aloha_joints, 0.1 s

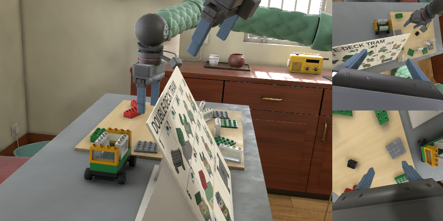R joints 98 25 -98 87 -83 85 -87, 860 -14 122, 1 1 -100, 52 85 1, 77. L joints 96 60 -72 103 105 -83 6, 789 304 349, 26 -42 -87, -67 -73 16, 110. Torso joints 603. Base. Camera 997 1031 440, -17 -94 -30, -99 16 5
[1.676, 1.042, -1.253, 1.794, 1.832, -1.443, 0.103, 1.00, 1.711, 0.432, -1.705, 1.511, -1.453, 1.488, -1.525, 0.70, 0.603, 0.000, 0.000, 0.000]

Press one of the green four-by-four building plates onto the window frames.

[1.675, 1.043, -1.253, 1.793, 1.832, -1.443, 0.101, 1.00, 1.714, 0.526, -1.714, 1.691, -1.466, 1.480, -1.326, 0.70, 0.603, 0.000, 0.000, 0.000]
